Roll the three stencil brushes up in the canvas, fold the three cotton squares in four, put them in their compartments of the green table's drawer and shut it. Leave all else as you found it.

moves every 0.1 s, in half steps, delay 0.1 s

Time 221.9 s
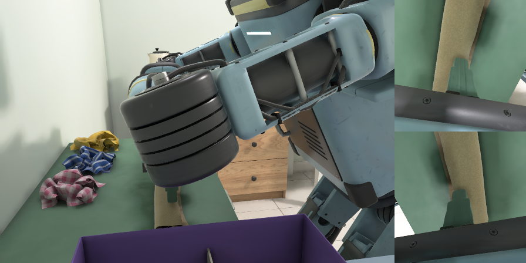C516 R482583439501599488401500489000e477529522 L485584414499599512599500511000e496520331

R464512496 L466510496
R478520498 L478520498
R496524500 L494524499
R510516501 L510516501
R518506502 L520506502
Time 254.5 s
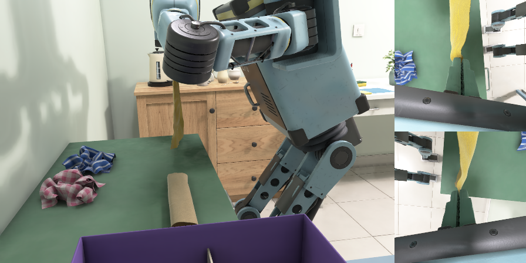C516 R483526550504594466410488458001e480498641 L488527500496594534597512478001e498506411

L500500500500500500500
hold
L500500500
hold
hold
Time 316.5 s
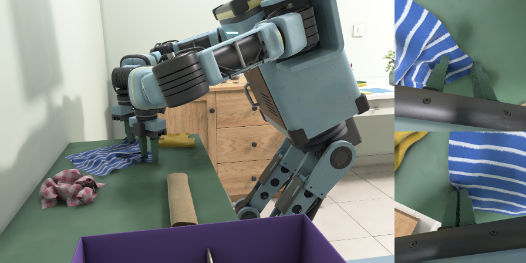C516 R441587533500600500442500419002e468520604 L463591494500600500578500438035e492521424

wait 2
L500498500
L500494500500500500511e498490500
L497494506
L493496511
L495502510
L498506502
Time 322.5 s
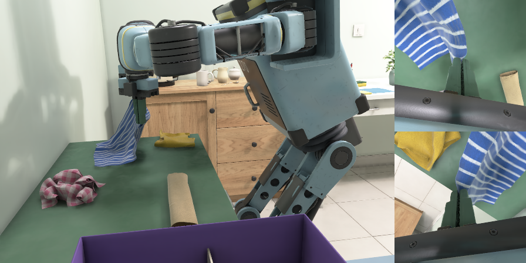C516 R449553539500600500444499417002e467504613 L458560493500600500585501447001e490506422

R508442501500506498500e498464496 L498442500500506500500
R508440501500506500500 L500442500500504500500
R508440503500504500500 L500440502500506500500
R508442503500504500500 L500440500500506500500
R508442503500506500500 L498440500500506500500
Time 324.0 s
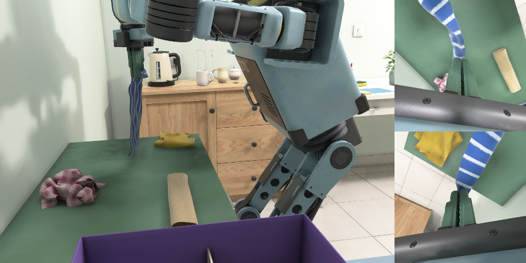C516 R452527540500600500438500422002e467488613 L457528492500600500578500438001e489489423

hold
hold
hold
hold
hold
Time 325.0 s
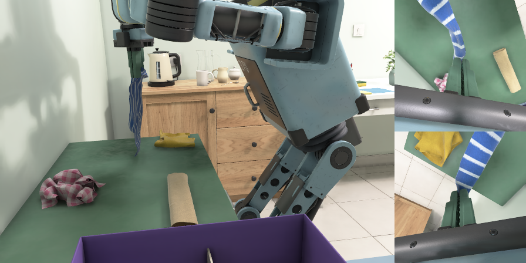C516 R452527540500600500438500422002e467488613 L457528492500600500578500438001e489489423

hold
hold
hold
hold
hold
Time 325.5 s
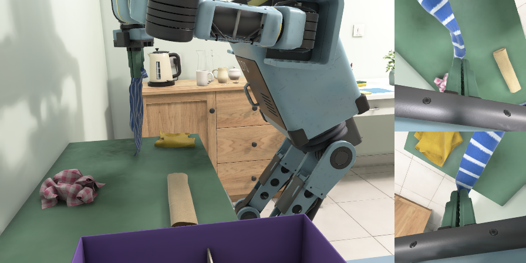C516 R452527540500600500438500422002e467488613 L457528492500600500578500438001e489489423

hold
hold
hold
hold
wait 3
R496518504 L496518498
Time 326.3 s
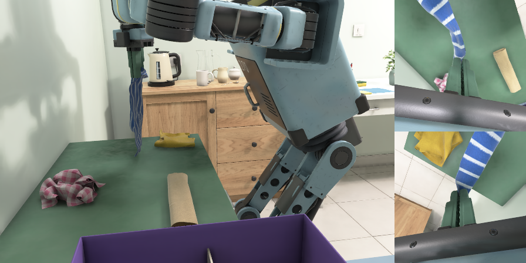C516 R452527540500600500438500422002e467488613 L457528492500600500578500438001e489489423

R489534505 L490534495
R476538501 L477538494
R462532498 L465532492
R458532496 L458532494
R456530495 L456532495
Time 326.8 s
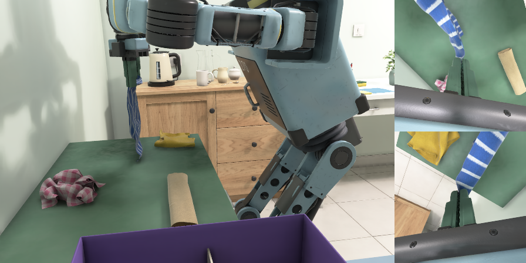C516 R447535540500600500438500422002e467492613 L453535491500600500578500438001e489493424

R456530495 L456530495
R456532495 L456530493
R456538495 L456538493
R454544495 L454546495
R454548495e496516479 L454550495e490516521
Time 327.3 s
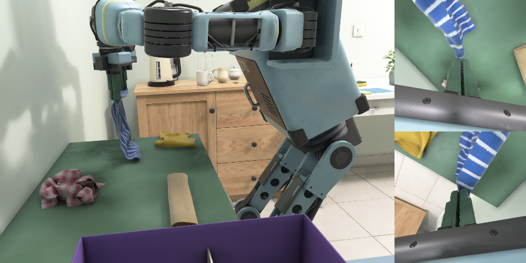C516 R436544539500600500438500422002e465497608 L441544490500600500578500438001e486498427

R452548495 L454548495
R452548495 L454546493
R454550495 L454550495
R454548495 L452548495
R454546495 L454548495
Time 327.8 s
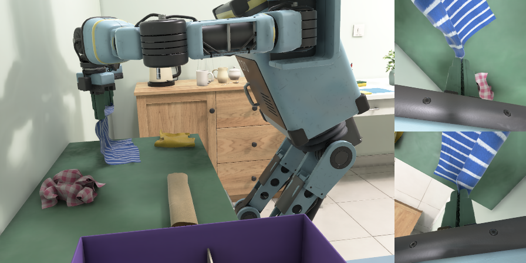C516 R422558537501600500438500422002e464504599 L427559488500600501578500438001e483504436

R454548495 L454548495
R456544495 L456546493
R472528497 L472528497
hold
hold
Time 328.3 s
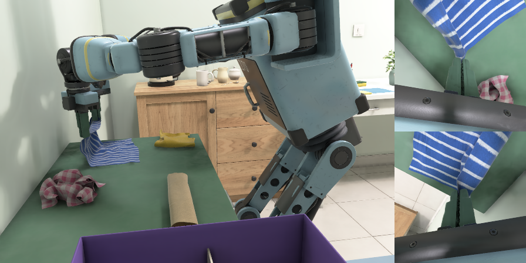C516 R412569536501600500438500422002e464508591 L417569487500600500578500438001e481509443

hold
hold
hold
R515502506 L519502506500498500500
R529506509500496500500 L541506512500496500500
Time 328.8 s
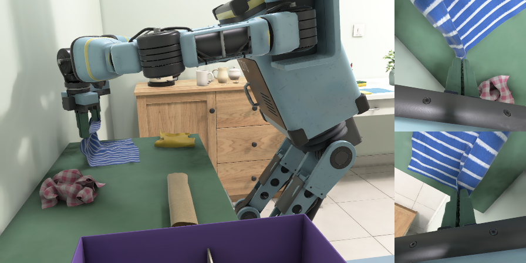C516 R412568536500600500438500422002e464508592 L417569487500600500578500438001e481509443

R535510512500494500500 L549510515500496500500e509502471
R535512512500496500500 L547510515500496498500
R533516511500496500500e503502532 L543514515500496498500
R531522511500494500500 L543520515500496500500
R529524511 L541524512500494500500
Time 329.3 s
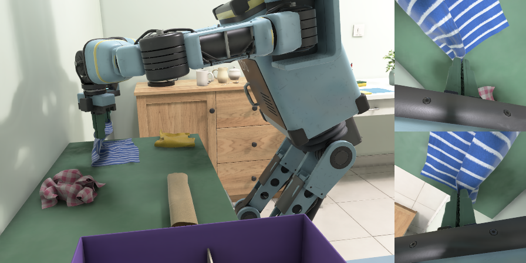C516 R421571539500600500441500419002e465509601 L429571491500600500581500441001e483510436

R529528511500496498500 L539526512500494500500
R527532509500494498500 L537532512500496498500
R525536509500494500500 L533536511500496498500
R523540506500496500500 L531540509500494500500
R519540506500496500500 L529540509500494500500e507516495
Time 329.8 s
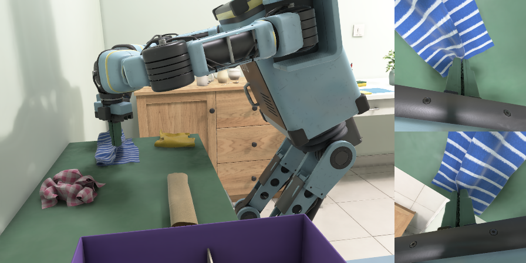C516 R428579542500600500445500416002e466513607 L439579494500600500583500445001e486515433

R517542506500496500500 L525542507500496500500e504516498
R515540506500496500500 L519540506500496500500
R510528503500496500500 L514526503
L504508502
R500500500
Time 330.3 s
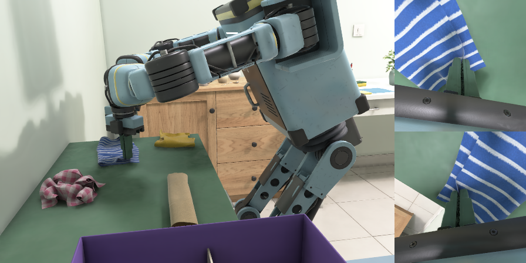C516 R433589543500600500448500414002e468519609 L446589496500600500586500448001e487520432

hold
hold
R508500503 L510500503
R516500504 L516502504
R512504503 L512504503
R504506500 L504506500
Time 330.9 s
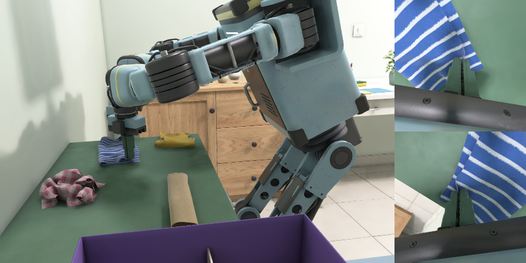C516 R434589543500600500449500414002e468519610 L447589497500600500585500448001e487520432

R500508500 L500508500
R500506500 L500508500
hold
hold
hold
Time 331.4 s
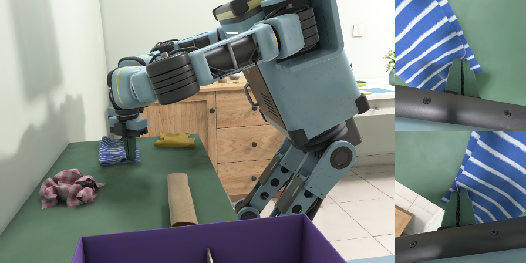C516 R435591544500600500449500414002e468519610 L448591497500600500586500448001e488521432

R502502504500500500510 L504502496500500500510
R503502506500500500515 L507502495500500500519
R505502507 L509502495
R505502507500500500508 L509502495500500500509
R505502509 L511502495
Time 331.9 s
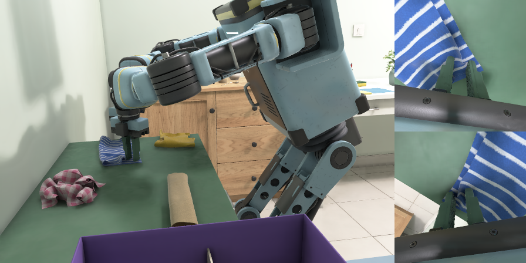C516 R436591545500600500449500414025e469520612 L450591496500600500585500448029e488521430

R503502508500500500507 L511502493500500500509
R503502508 L509502493
R503502508 L509502495
hold
L502502498
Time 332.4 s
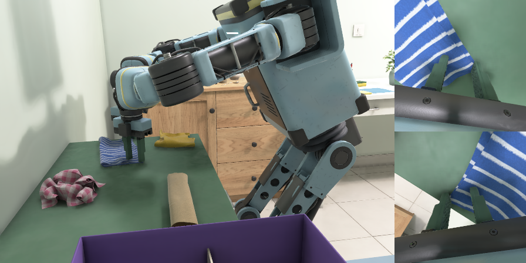C516 R437591547500600500449499414032e469519614 L452591495500600501585501448038e489521428

hold
hold
R500480500e496482502 L500480500
R500460496502498500504 L501460494
R501452468500486500500 L501452470500502500500
R502460438500474498504 L502460442500504500500
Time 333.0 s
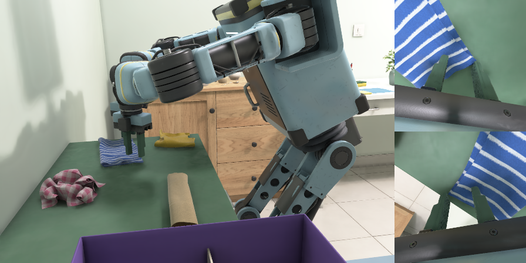C516 R437585546499600500450500413036e469516614 L452585493500600500585500448038e489519427

R502462422500468500500 L503462430500506500500e528468445
R502462420500466500504 L504462428500506500500
R502464422500466500500 L503462430500506500500
R502468424500466500500 L503462430500506500500
R505484418500466500500 L505462430500506500500
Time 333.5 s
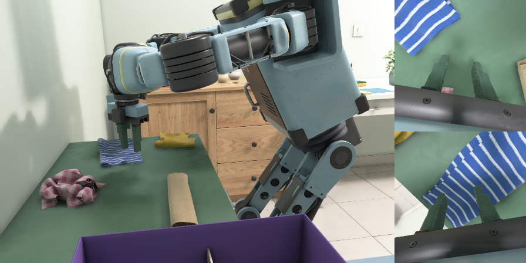C516 R437575525500600500478500402044e465512598 L453575475500600500582501443038e497512413

R507504414500468500500e501496416 L504462428500506500500
R507516412500468500500 L504462428498506498500
R507516412500466502500 L503462430498504500503
R509516412500466502500 L505462430500504500500
R508514420498470500500 L505466434500506500500e537478470
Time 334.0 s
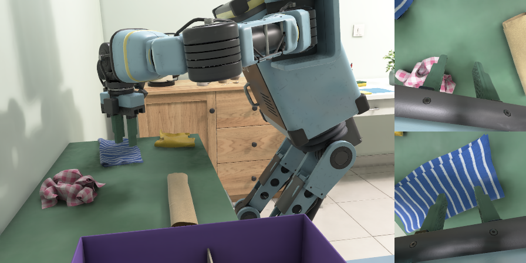C516 R439577502500600501510501401044e466512575 L454565455500600500580500439041e508506402

R505508450498482500500 L502480458e522482482
R500502484
hold
R498498502
hold
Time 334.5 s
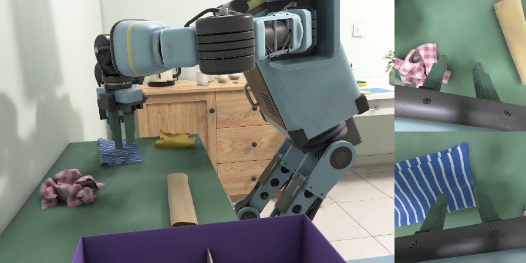C516 R440578493500600500521500402044e470513563 L454561448500600500578500438041e513503397

hold
L500500500
R500500500
R500500498
hold
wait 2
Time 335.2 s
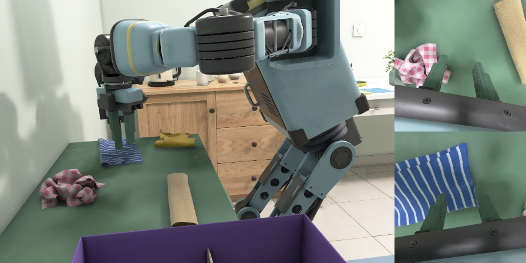C516 R440578493500600500521500402044e470513563 L454561448500600500578500438041e513503397

R501530494506498501503
R501556490510496503500
R503554490
R500538498
R500524502
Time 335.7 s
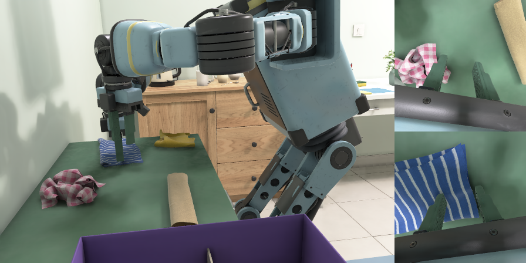C516 R440588491499600504523504403047e473517557 L454561448500600500578500438041e513503397

R500514500
R500508498
R500508498
R500506500
hold
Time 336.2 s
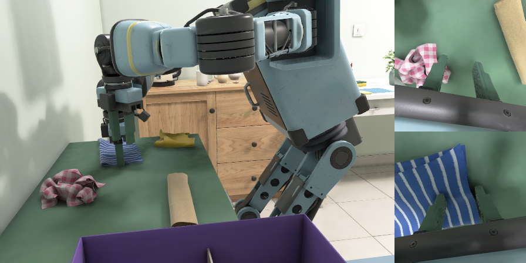C516 R440591491499600504523504403047e474520556 L454561448500600500578500438041e513503397

L500500500
hold
R500502502502500500494
R500504504
R499504506502500500493
R497504510502500500493
R497504512
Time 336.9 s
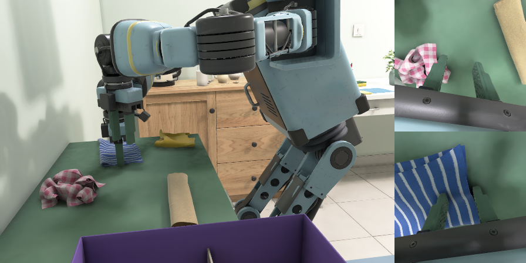C516 R440591491499600504523504403035e474520556 L455561448500600500578500438041e513503397

R497504514504500500493
R497504514506500501500
R497504512506500501494
R497504512
R497504512506500503493
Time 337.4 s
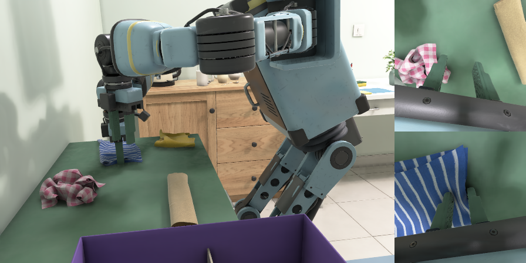C516 R440591493499600506523506403023e473520557 L455561448500600500578500438041e513503397

R497504512508500503500e501492494
R497504510506500501500
hold
hold
hold
R497504510504500500494
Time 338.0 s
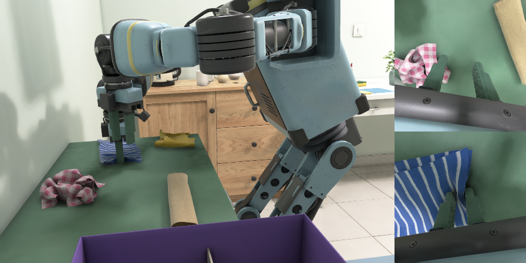C516 R440591494498600508523508403017e474518556 L455561448500600500578500438041e513503397

R497504512
R497504514504500500496
R497504514
R497502510502500500497
R497502508
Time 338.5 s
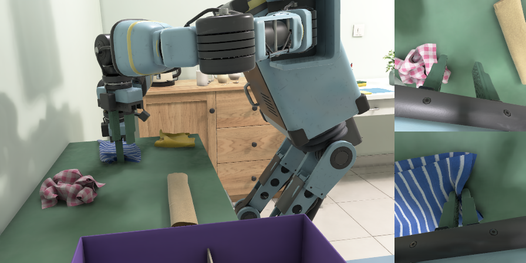C516 R439591496498600510523510403007e473518557 L455561448500600500578500438041e513503397

hold
hold
R498502502500502500497
hold
R500502502500500500500
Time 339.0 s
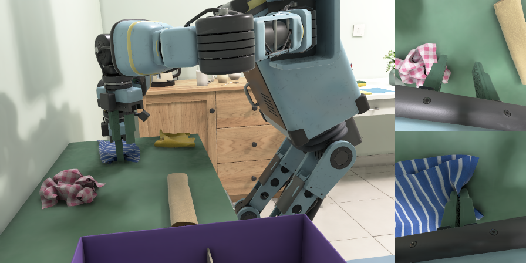C516 R439591496498599510523510403003e473518558 L455561448500600500578500438041e513503397

R500502502500500500504
hold
R498500502
R497484512492500497500
R494466521482500496500
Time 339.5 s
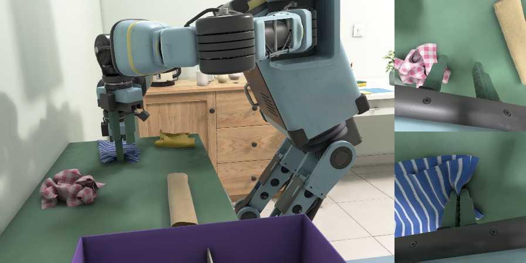C516 R439591497498600509523510403003e473518558 L455561448500600500578500438041e513503397

R491458529476500496500
R491458531477500494500
R490462535477500494500
R488466537477500494500
R487472543477500494500
